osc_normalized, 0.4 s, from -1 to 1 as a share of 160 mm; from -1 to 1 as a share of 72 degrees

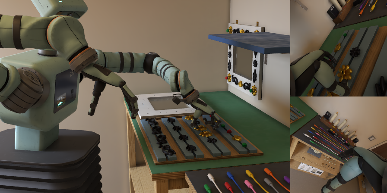R 398 -395 263, 0 0 -100, 100 0 0, 81, tips 13 -10 103, 18 89 104, 3 90 105. L 578 140 42, 0 0 -100, -100 3 0, 32, tips 13 -8 92, 13 -70 93, 5 -36 62. Base. Camera 638 -1148 495, -21 95 -24, 98 21 -3

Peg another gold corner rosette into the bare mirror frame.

[0.000, 0.000, 0.000, 0.000, 0.000, 0.000, -1.00, 0.000, 0.000, 0.000, 0.000, 0.000, 0.000, 0.000, 0.000, 0.000, 0.008, 0.000, -0.068, 0.000, 0.000, 0.000, 0.19, 0.000, 0.000, 0.000, 0.000, 0.000, 0.000, 0.000, 0.000, 0.000, 0.000, 0.000, 0.000]
